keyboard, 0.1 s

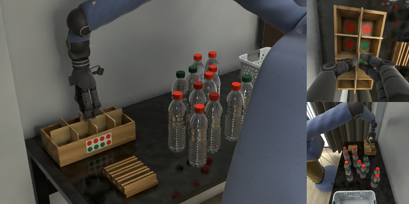R -249 768 1395, 4 100 -6, 58 -7 -81, 2, tips 0 -12 176, 15 13 178, -15 13 178. Camera 1643, -1 46 89, 100 2 0

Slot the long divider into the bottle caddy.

> z10 thumb 0 -3 0 index 0 2 0 middle 0 2 0
